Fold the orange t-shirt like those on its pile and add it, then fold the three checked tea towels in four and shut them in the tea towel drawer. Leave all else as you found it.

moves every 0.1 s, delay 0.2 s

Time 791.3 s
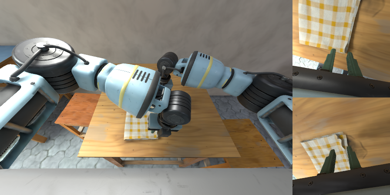C552 R513607335485599495599515500029e586552296 L511607288486599505599514500029e447533299 E500552

R498492500500500497500 L499493500e493497500
Le498499500
L500500500
hold
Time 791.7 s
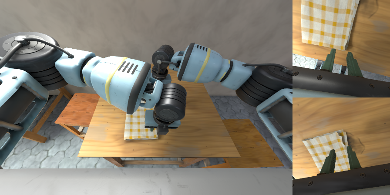C552 R512602335492600495600508500029e582547298 L510602288492600505600508500029e441530300 E500552

R499501500500500500503 L498501500500500500503
R491503500 L491503500
R482506500499500499503 L482506500500500499504
R471509499499500498500 L471509501500500498500
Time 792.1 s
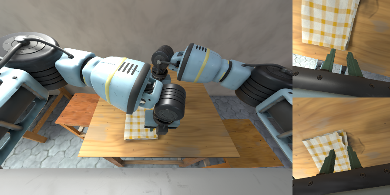C552 R512603335492600495600508500032e581547298 L509603288492600505600508500032e441530300 E500552

R464511499499500497500 L464511501500500497503
R461512499500500497500 L461512501501500497500
R461512499500500498505 L461512501501500497500
R462512499500500498500 L461512501500501497500
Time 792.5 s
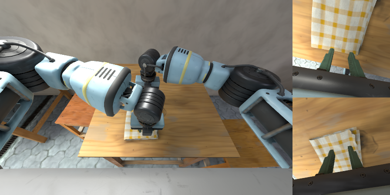C552 R499607335495600493600505500034e570549300 L496607289495600506600505500037e429532300 E500552

R463512499499501497500 L462512501500501498503e459502489
R470509499 L470510501501500498500
R480506499500500499500 L480506501
R491502501 L490502501
